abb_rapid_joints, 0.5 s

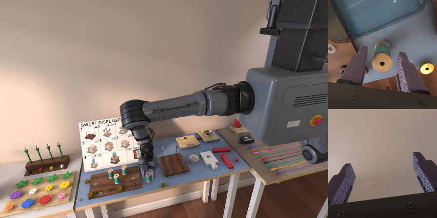R joints -10 6 1 138 -2 -20 -23, 513 -245 472, 95 6 30, 10 87 -49, 94. L joints 77 93 -123 106 -44 -11 -110, 234 537 42, 0 1 -100, -46 -89 -1, 47. Torso joints 507. Base. Camera -555 608 845, 88 -19 -44, -22 -98 -2
T_ROB_R: MoveAbsJ [-10.0,5.8,1.1,138.1,-2.0,-20.0,-23.3], vmax, fine, tool0;
T_ROB_R: g_MoveTo 94.0;
T_ROB_L: MoveAbsJ [76.5,93.5,-123.3,106.3,-44.2,-11.3,-109.8], vmax, fine, tool0;
T_ROB_L: g_MoveTo 47.0;
Set_torso [507.4];
Set_base [0.0,0.0,0.0];

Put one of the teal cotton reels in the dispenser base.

T_ROB_L: MoveAbsJ [76.6,93.6,-123.2,106.4,-44.4,-11.3,-109.8], vmax, fine, tool0;
T_ROB_L: g_MoveTo 18.0;
Set_base [-0.1,0.0,0.0];
